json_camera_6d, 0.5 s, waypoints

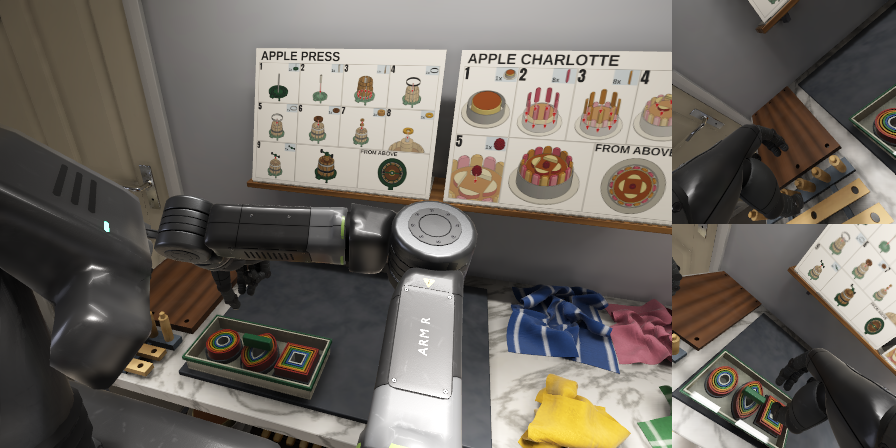R -166 124 702, 5 87 50, 27 -49 83, 24, tips 15 27 124, 23 66 126, 6 66 125, -10 40 66, -21 39 59. L -423 125 828, 2 87 48, -32 46 -82, 63, tips 15 -7 124, 24 -86 125, 6 -86 125, -10 -40 66, -21 -39 60. Base. Camera 1505, -2 -88 -48
{"right": {"position": [-0.166, 0.124, 0.702], "rotation": [-0.962, -0.093, 0.257, 0.269, -0.490, 0.829], "gripper": 0.024, "thumb": [0.015, 0.027, 0.124], "index": [0.023, 0.066, 0.126], "middle": [0.006, 0.066, 0.125], "ring": [-0.010, 0.040, 0.066], "little": [-0.021, 0.039, 0.059]}, "left": {"position": [-0.423, 0.125, 0.828], "rotation": [0.946, 0.138, -0.293, -0.324, 0.464, -0.824], "gripper": 0.063, "thumb": [0.015, -0.007, 0.124], "index": [0.024, -0.086, 0.125], "middle": [0.006, -0.086, 0.125], "ring": [-0.010, -0.040, 0.066], "little": [-0.021, -0.039, 0.060]}, "base": [0.000, 0.000, 0.000]}

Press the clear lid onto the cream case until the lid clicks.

{"right": {"position": [-0.166, 0.122, 0.700], "rotation": [-0.962, -0.092, 0.258, 0.269, -0.490, 0.829], "gripper": 0.024, "thumb": [0.015, 0.027, 0.124], "index": [0.023, 0.066, 0.126], "middle": [0.006, 0.066, 0.125], "ring": [-0.010, 0.040, 0.066], "little": [-0.021, 0.039, 0.060]}, "left": {"position": [-0.423, 0.125, 0.828], "rotation": [0.946, 0.138, -0.293, -0.323, 0.463, -0.825], "gripper": 0.064, "thumb": [0.015, -0.008, 0.124], "index": [0.024, -0.086, 0.125], "middle": [0.006, -0.086, 0.125], "ring": [-0.010, -0.040, 0.065], "little": [-0.021, -0.039, 0.060]}, "base": [0.000, 0.000, 0.000]}
